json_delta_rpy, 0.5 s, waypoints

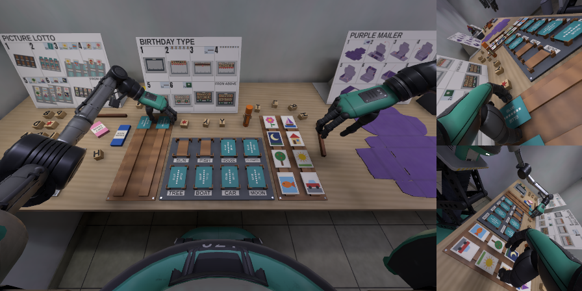R 397 -333 169, 1 0 -100, 0 100 0, 44, tips 15 17 124, 24 76 125, 6 77 125, -10 40 67, -21 39 59. L 585 242 25, 0 0 -100, -1 100 0, 65, tips 15 -7 124, 24 -86 125, 7 -87 126, -10 -40 66, -22 -39 59. Base. Head 0 48. Camera 127 0 493, 57 0 -82, 0 -100 0

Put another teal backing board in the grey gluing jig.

{"right": {"position": {"x": -0.2, "y": 0.0, "z": 0.1}, "thumb": {"thumb_x": 0.0, "thumb_y": 0.6, "thumb_z": 0.5}, "index": {"index_x": 0.0, "index_y": 0.2, "index_z": -0.1}, "middle": {"middle_x": 0.0, "middle_y": 0.1, "middle_z": -0.3}, "ring": {"ring_x": -0.1, "ring_y": 0.8, "ring_z": -0.6}, "little": {"little_x": 0.3, "little_y": 0.0, "little_z": 0.0}}, "left": {"position": {"x": 0.6, "y": 0.2, "z": -3.0}, "rotation": {"roll": 0.0, "pitch": -0.1, "yaw": 0.0}, "grip": 0.59, "thumb": {"thumb_x": 0.0, "thumb_y": -5.0, "thumb_z": 0.0}, "index": {"index_x": 0.0, "index_y": 5.0, "index_z": 0.0}, "middle": {"middle_x": 0.0, "middle_y": 5.0, "middle_z": 0.0}, "ring": {"ring_x": 0.0, "ring_y": -0.1, "ring_z": 0.2}, "little": {"little_x": 0.4, "little_y": -0.1, "little_z": -0.5}}, "base": {"forward": -0.1, "left": 0.0, "turn_left": 0.0}, "head": {"pan": 0.0, "tilt": -0.1}}
